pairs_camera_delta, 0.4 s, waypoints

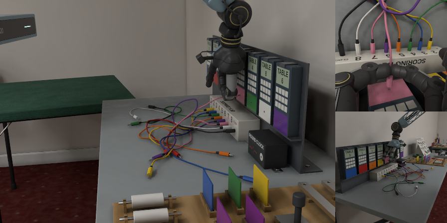R 184 -52 1266, -1 84 54, -14 -54 83, 0, tips 0 -11 161, 30 94 177, 0 8 163, -30 94 177. Base. Camera 411, -3 -96 -27

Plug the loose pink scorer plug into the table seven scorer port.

position x=+6 y=+1 z=+2 rotation rx=+0.8 ry=+0.9 rz=-3.5 thumb thumb_x=+0 thumb_y=+19 thumb_z=-14 index index_x=+0 index_y=+1 index_z=-1 middle middle_x=+0 middle_y=-27 middle_z=-21 ring ring_x=+0 ring_y=+1 ring_z=+0 | base forward=+0 left=+0 turn_left=+0.0
